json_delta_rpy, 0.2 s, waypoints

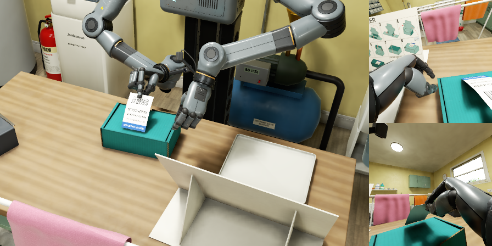R 515 -35 152, 93 13 -34, 35 -59 73, 0, tips 16 40 123, 24 50 125, 6 44 66, -13 42 60. L 570 114 132, 8 -41 -91, -94 -35 7, 7, tips 17 -30 123, 25 -63 125, 6 -44 75, -13 -40 67. Base. Camera 1551 480 1001, -73 -26 -64, -36 93 3

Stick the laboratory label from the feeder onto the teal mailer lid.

{"right": {"position": {"x": 1.7, "y": -3.8, "z": -4.6}, "rotation": {"roll": -0.2, "pitch": -0.1, "yaw": -0.7}, "thumb": {"thumb_x": 2.3, "thumb_y": 3.7, "thumb_z": -1.1}, "index": {"index_x": 0.0, "index_y": -3.3, "index_z": -1.1}, "middle": {"middle_x": 0.0, "middle_y": 0.0, "middle_z": 0.1}, "ring": {"ring_x": -0.2, "ring_y": 0.1, "ring_z": -0.5}}, "left": {"position": {"x": -0.1, "y": 0.1, "z": 0.0}, "grip": 0.03, "thumb": {"thumb_x": 0.0, "thumb_y": -3.5, "thumb_z": -0.5}, "index": {"index_x": -0.5, "index_y": 3.5, "index_z": -0.5}, "middle": {"middle_x": 0.0, "middle_y": 0.0, "middle_z": 0.1}, "ring": {"ring_x": -0.3, "ring_y": -0.2, "ring_z": -0.3}}, "base": {"forward": 0.1, "left": 0.0, "turn_left": 0.0}}
